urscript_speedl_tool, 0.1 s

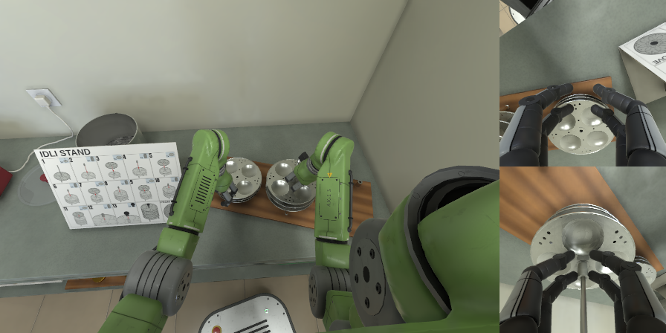R 162 683 415, -16 95 25, -84 0 -54, 20, tips 18 -19 147, 18 18 147, -18 15 146, -18 -15 145. L -101 697 364, -2 100 -3, -91 0 42, 29, tips 18 23 146, 18 -22 146, -18 -22 146, -18 21 146. Base. Camera 811, 0 82 57, 100 0 0

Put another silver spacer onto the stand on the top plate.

speedl(in_tool([-0.001, 0.003, -0.032, 0.00, 0.00, 0.00]), a=5) # right
rq_move(199) # right
set_thumb([0.000, 0.000, 0.000]) # right
set_index([0.000, 0.000, 0.000]) # right
set_middle([0.000, 0.015, 0.002]) # right
set_ring([0.000, -0.009, -0.003]) # right
speedl(in_tool([0.000, 0.000, 0.000, 0.00, 0.00, 0.00]), a=5) # left
rq_move(215) # left
set_thumb([0.000, -0.061, -0.014]) # left
set_index([0.000, 0.093, -0.025]) # left
set_middle([0.000, 0.093, -0.025]) # left
set_ring([0.000, -0.098, -0.025]) # left
set_base([0.000, 0.000, 0.00])
